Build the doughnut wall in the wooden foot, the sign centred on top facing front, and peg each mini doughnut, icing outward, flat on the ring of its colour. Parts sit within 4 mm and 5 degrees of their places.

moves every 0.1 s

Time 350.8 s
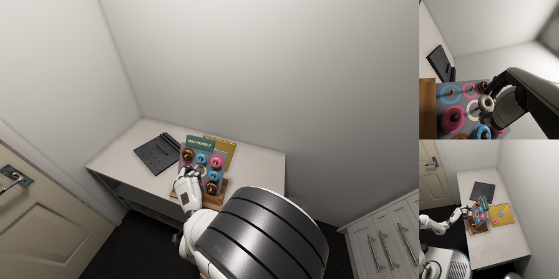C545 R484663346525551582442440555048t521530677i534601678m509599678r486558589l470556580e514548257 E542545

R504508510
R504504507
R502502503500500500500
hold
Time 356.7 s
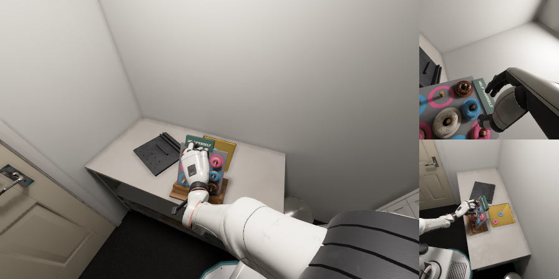C545 R492640361525560576457437565064t521524677i534609678m509608678r486558594l470556584e533537245 E542545

R516450527497502506500
R517450528497501506500
R517453530496500505500
R519455533495499503500
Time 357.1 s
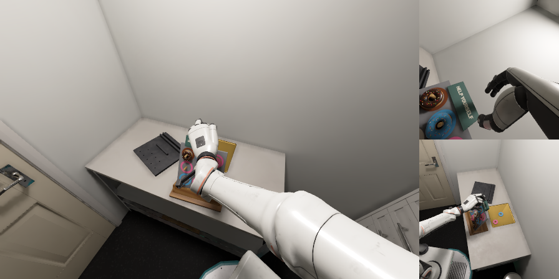C545 R498620374521567571463438569064t521524677i534609678m509608678r486558594l470556584e544533235 E542545

R521458536495498501500
R523470539493496499500
R525489541490495497500
R525511538487494496500
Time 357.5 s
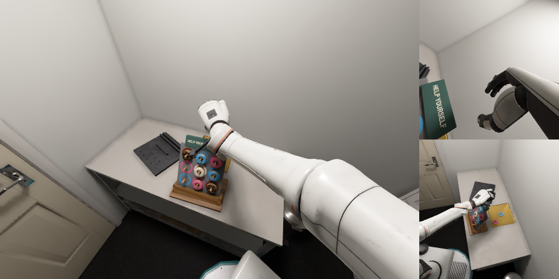C545 R507612390519576562457450575064t521524677i534609678m509608678r486558594l470556584e546533237 E542545

R523530532485493496500
R519542525485493496500
R514546518485492496500
R511546512485491497500
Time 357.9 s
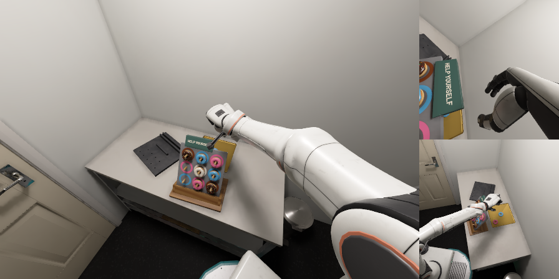C545 R515630399518588544445471578064t521524677i534609678m509608678r486558594l470556584e545537252 E542545

R510546509485491498500
R508546507486490499500
R507547505486489500500
R507546503487489501500
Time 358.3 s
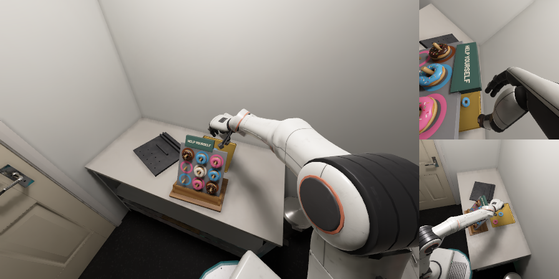C545 R518651400514596526433490573064t521524677i534609678m509608678r486558594l470556584e546545268 E542545

R507548502487489502500
R507548502487489503500
R508550502487489504500
R507550502489489505500
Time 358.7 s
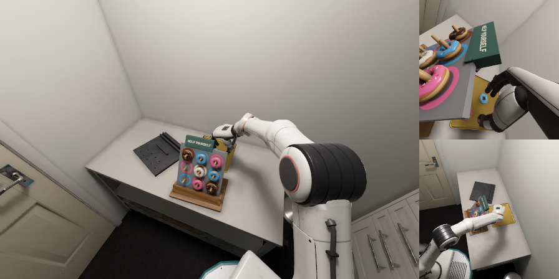C545 R521673400507599508421500562064t521524677i534609678m509608678r486558594l470556584e548557285 E542545

R506549501491490505500
R505545501493492504500
R503538500496495503500
R502529499
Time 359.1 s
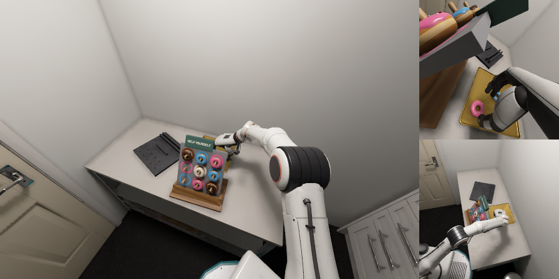C545 R522692400501600499415502553064t521524677i534609678m509608678r486558594l470556584e551573298 E542545

R501521499500500501500
R501514499
R500510499
R500505499
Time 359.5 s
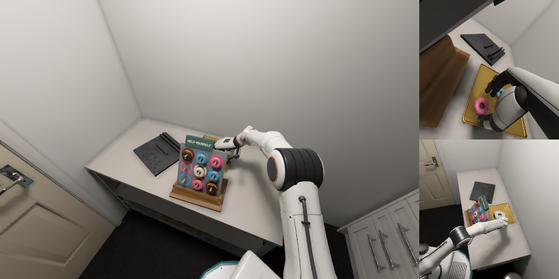C545 R522698400501600499415501553064t521524677i534609678m509608678r486558594l470556584e552577301 E542545

R500501499
hold
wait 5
R499498498
hold
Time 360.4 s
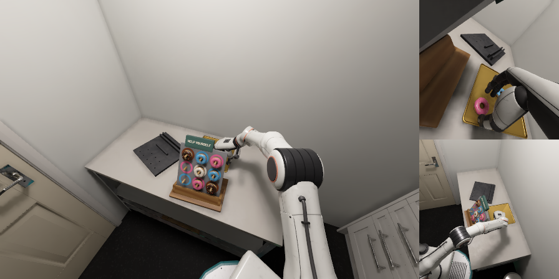C545 R522698400501600499415501553064t521524677i534609678m509608678r486558594l470556584e552578301 E542545

hold
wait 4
R500502499
R500507499
R500511499
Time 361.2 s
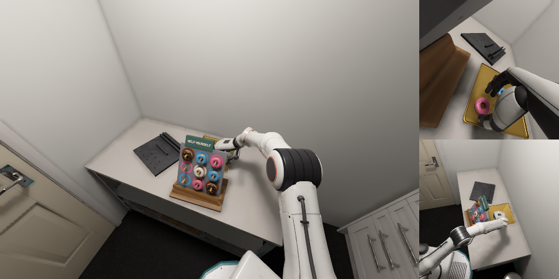C545 R522701401501600499415501553064t521524677i534609678m509608678r486558594l470556584e552578301 E542545

R499513499
R499512499
R499510499
R500507498
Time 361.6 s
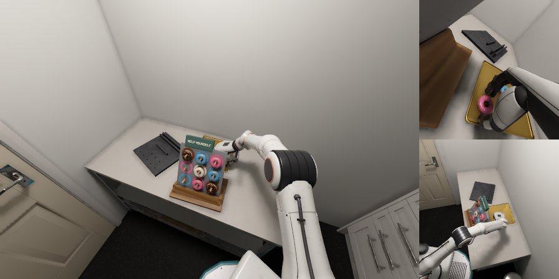C545 R521706401501600499415501553064t521524677i534609678m509608678r486558594l470556584e552582303 E542545

R500505498
hold
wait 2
R500499499t500503500i500497500m500497500
R500500499t500506500i500494500m500495500
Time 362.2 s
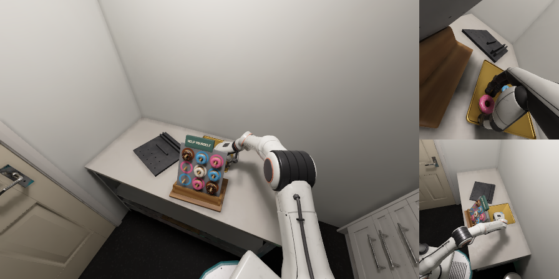C545 R521707401501600499415501553060t521525677i534607678m509607678r486558594l470556584e551583303 E542545

Rm500495500
Rt500505500i500494500m500495500
Rt500506500i500494500m500495500
Ri500494500m500495500
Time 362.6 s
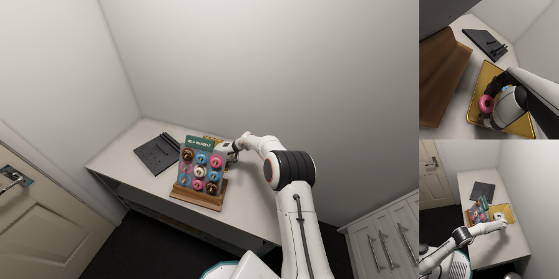C545 R521707401501600499415501553051t521529677i534600678m509601678r486558594l470556584e551583303 E542545

Rt500503499i500498499m500499499
Rt500504499m500499499r500500498l500500498
Rr500500497l500500497
Rr500500496
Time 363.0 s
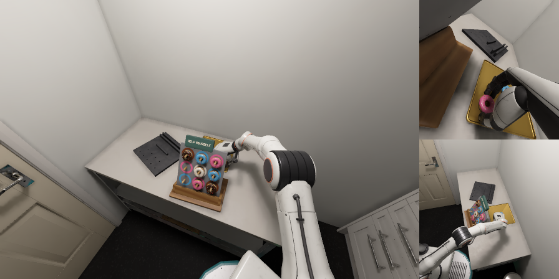C545 R521707401501600499415501553050t521529677i534600678m509601678r486557591l470556582e551583303 E542545

R500497499t501504499l501500498
R500485498
R501470497501501500500
R504454495502503498500
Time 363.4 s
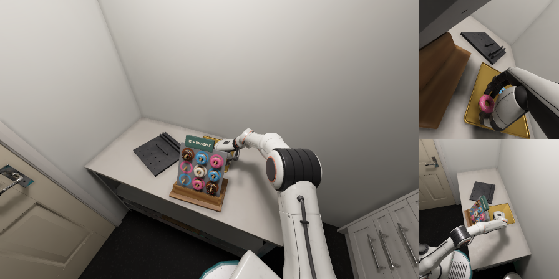C545 R522699400501600500416501554049t522530676i534600678m509601678r486557589l470556581e551578301 E542545

R508447491503506497500
R511446486505509496500
R515448481506512495500
R516448478508514494500
